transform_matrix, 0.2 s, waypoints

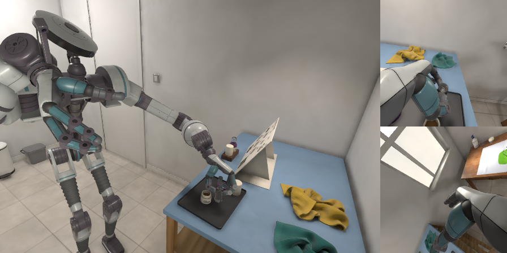R 724 -156 497, 63 70 -34, 55 -71 -43, 119, tips 21 -14 152, 30 130 154, 6 130 155. L 802 244 87, 30 -55 -78, -88 -48 0, 11, tips 25 -35 133, 26 -79 135, 9 -54 80. Camera 1123 -333 640, -61 70 -37, 74 67 5
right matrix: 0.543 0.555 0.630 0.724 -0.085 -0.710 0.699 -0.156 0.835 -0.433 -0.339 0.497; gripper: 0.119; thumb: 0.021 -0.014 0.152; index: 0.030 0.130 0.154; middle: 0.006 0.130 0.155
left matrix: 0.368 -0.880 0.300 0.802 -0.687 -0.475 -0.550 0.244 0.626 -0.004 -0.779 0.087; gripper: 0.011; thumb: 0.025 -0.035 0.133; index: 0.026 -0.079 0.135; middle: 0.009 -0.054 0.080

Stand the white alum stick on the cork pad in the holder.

right matrix: 0.543 0.554 0.630 0.725 -0.085 -0.711 0.698 -0.156 0.835 -0.433 -0.339 0.496
left matrix: 0.215 -0.960 0.182 0.796 -0.744 -0.282 -0.606 0.245 0.633 -0.005 -0.774 0.098; gripper: 0.000; thumb: 0.024 -0.036 0.131; index: 0.027 -0.073 0.133; middle: 0.009 -0.056 0.079
